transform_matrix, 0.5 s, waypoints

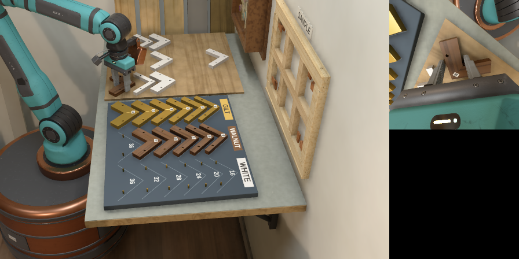R 320 -172 27, 0 0 -100, -62 79 0, 46. Camera 254 -1600 946, 18 76 -62, 97 -23 0
matrix: -0.788 -0.616 -0.001 0.320 -0.616 0.788 0.002 -0.172 0.000 0.003 -1.000 0.027; gripper: 0.046

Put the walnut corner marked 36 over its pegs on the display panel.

matrix: -0.788 -0.616 -0.001 0.320 -0.616 0.788 0.002 -0.173 -0.001 0.002 -1.000 0.024; gripper: 0.006
